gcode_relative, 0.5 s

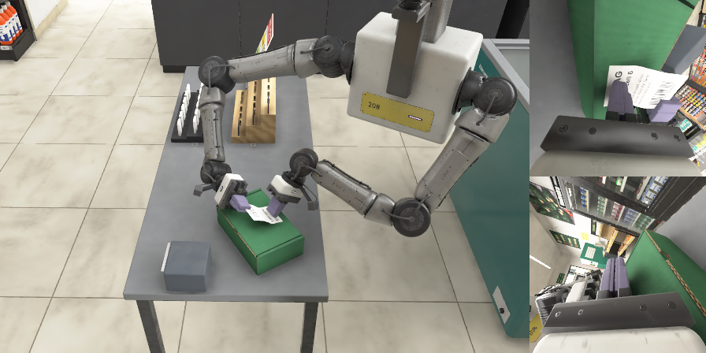R 467 -281 132, 47 88 0, 44 -24 -87, 0. L 398 -220 93, 51 -28 -82, 72 -38 58, 0. Base. Camera 1305 299 1108, -65 -40 -65, -52 85 0

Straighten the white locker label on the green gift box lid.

T1 G91 G1 X0.0 Y0.0 Z0.0 A0.0 B0.0 C0.0 S16.2
T2 G91 G1 X0.2 Y-0.3 Z-2.0 A0.3 B-0.2 C0.0 S0.4
